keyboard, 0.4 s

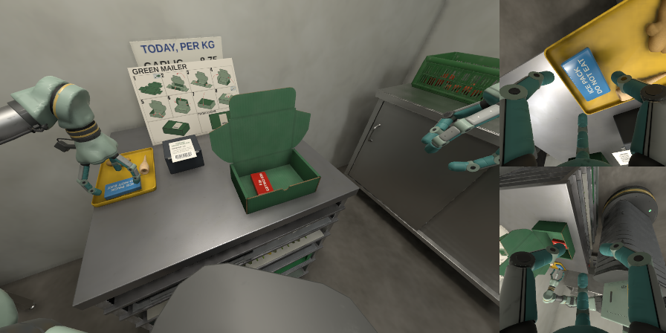R 368 213 289, -49 87 10, -19 0 -98, 60, tips 0 -38 147, 33 19 147, -33 19 147. L -394 393 388, 0 100 0, -45 0 89, 96, tips 0 56 146, 48 -28 146, -48 -28 146. Base. Head 11 41. Camera 1303, 0 66 75, 100 0 0

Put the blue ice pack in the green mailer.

L> a5 f21 w9
